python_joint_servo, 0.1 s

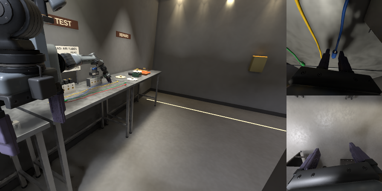R joints 133 -9 119 76 83 46 -148, 531 -408 297, 0 0 -100, 0 100 0, 94. L joints 122 84 96 35 55 9 -155, 27 973 18, 19 41 -89, -90 43 0, 30. Torso joints 375. Base. Camera 776 -585 470, -17 92 -35, 98 20 7
right.servo_j([2.328, -0.152, 2.070, 1.318, 1.456, 0.806, -2.589])
right.gripper.move(0.094)
left.servo_j([2.128, 1.464, 1.682, 0.606, 0.968, 0.151, -2.703])
left.gripper.move(0.030)
torso.move(0.375)
base.move(0.000, 0.000, 0.000)

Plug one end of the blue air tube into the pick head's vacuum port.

left.gripper.move(0.000)
